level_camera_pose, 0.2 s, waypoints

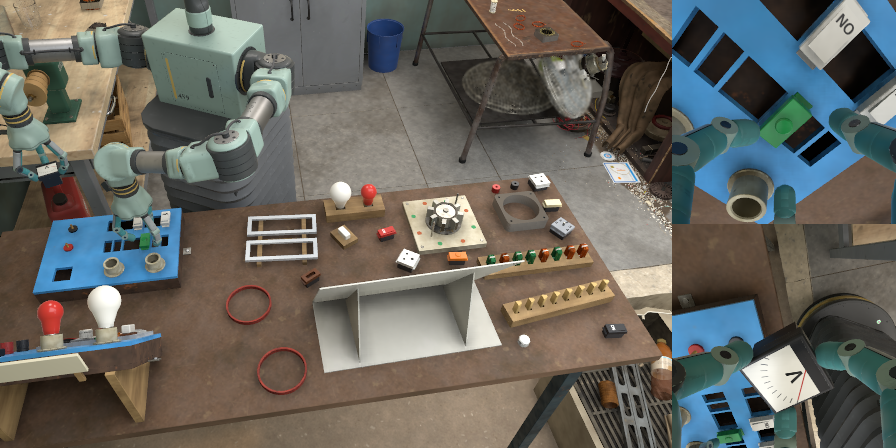R -736 903 1030, 1 100 0, 54 -1 84, 54, tips 0 -34 146, 28 17 146, -32 20 147. L -485 1010 907, 1 100 0, 12 0 99, 64, tips 0 45 149, 25 -14 147, -40 -23 149. Base. Camera 1903, 0 73 68, 100 -1 0
R316726507501600500554499584054t500500500i500500500m500500500 L379752477501600500512500599064t500500500i500500500m500500500 B500500500

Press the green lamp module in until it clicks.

R322726487500600499561501579039t500511497i489494496m515489496 L395744476500600500479500598046t500485498m513507498
